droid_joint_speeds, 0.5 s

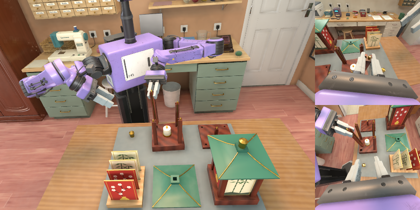R joints 153 92 55 119 100 93 -61, 401 -274 286, 27 65 -71, 92 -39 0, 40. L joints 97 32 94 133 21 72 46, 411 -86 239, 65 -62 -44, -72 -68 -11, 17. Torso joints 740. Base. Camera 1050 -403 733, -70 37 -61, 51 86 -7

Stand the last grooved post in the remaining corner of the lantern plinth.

[0.00, 0.00, 0.00, 0.00, 0.00, 0.00, 0.00, 0.58, 0.08, -0.26, -0.08, -0.15, -0.01, 0.47, 0.25, 1.00, 0.000, 0.000, 0.000, 0.000]
